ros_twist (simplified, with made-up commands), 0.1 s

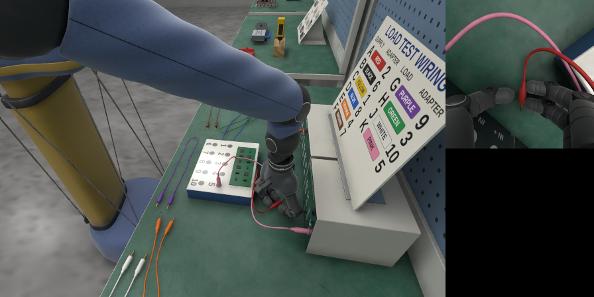R 759 -458 806, 5 4 -100, -60 80 0, 16, tips 0 -20 158, 15 18 160, -15 19 160. Base. Camera 640 -906 1416, -5 76 -65, 100 2 -5

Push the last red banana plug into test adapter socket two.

twist: {linear: {x: -0.015, y: 0.000, z: 0.002}, angular: {x: 0.00, y: 0.00, z: 0.00}}
gripper: {position: 0.016}
thumb: {thumb_x: 0.000, thumb_y: 0.000, thumb_z: 0.000}
index: {index_x: 0.000, index_y: 0.000, index_z: 0.000}
middle: {middle_x: 0.000, middle_y: 0.000, middle_z: 0.000}
cmd_vel: {linear: {x: 0.000, y: 0.000}, angular: {z: 0.00}}
